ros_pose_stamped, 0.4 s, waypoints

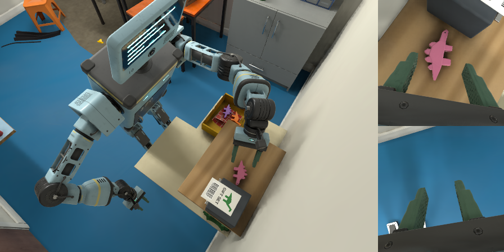R 306 -417 682, 43 1 -90, -1 -100 -2, 40. L 632 -71 1185, 20 -51 -83, -93 -37 1, 65. Base. Camera 639 -373 1936, -30 35 -89, 80 59 -3
right_pose: {position: {x: 0.3057, y: -0.4166, z: 0.6822}, orientation: {x: -0.976, y: 0.004, z: -0.219, w: 0.007}}
right_gripper: {position: 0.0399}
left_pose: {position: {x: 0.6318, y: -0.0715, z: 1.1846}, orientation: {x: 0.794, y: -0.535, z: 0.236, w: 0.165}}
left_gripper: {position: 0.0651}
base: {forward: 0.0000, left: 0.0000, turn_left: 0.000}

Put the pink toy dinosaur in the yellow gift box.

left_pose: {position: {x: 0.6435, y: -0.0935, z: 1.1369}, orientation: {x: 0.809, y: -0.511, z: 0.242, w: 0.159}}
base: {forward: 0.0001, left: 0.0000, turn_left: 0.000}
